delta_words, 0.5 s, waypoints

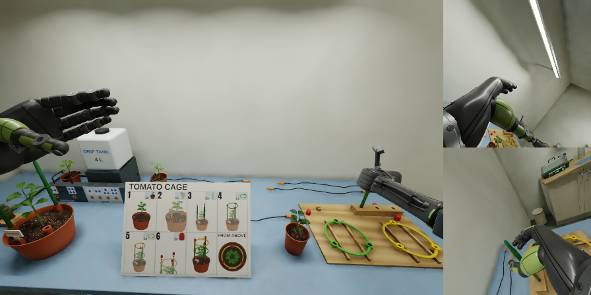R 624 407 615, 25 43 87, 96 1 -29, 32, tips 15 23 125, 23 70 125, 6 71 125, -10 40 67, -21 39 60. L -189 68 242, 100 -7 -2, 0 34 -94, 96, tips 15 12 123, 21 -106 124, 4 -106 125, -13 -107 122, -28 -104 102. Base. Head -18 25. Camera 1449, 0 43 90, 100 0 0

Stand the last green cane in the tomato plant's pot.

R right 0 close 22t501512500i497488500m497488501r500500500l500500500 L right 0 B500500500
